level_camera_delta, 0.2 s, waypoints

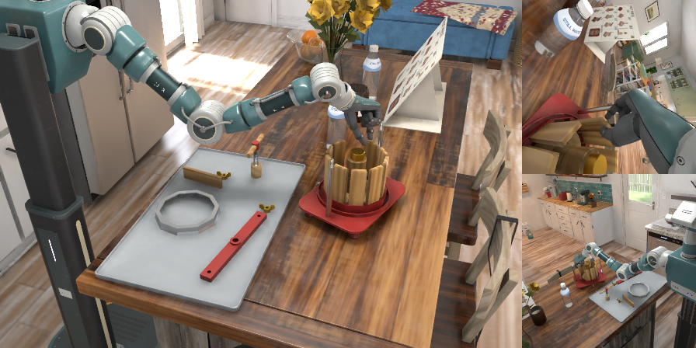R 268 721 1232, 32 92 -22, 67 -5 74, 6, tips 15 32 124, 16 62 125, 6 45 63, -10 42 56, -22 42 52. Base. Camera 904, -1 56 83, 100 2 0

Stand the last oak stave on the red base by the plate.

R453477504506496507504t500497500i499502500m500499505r500498507l500499504 B500500500
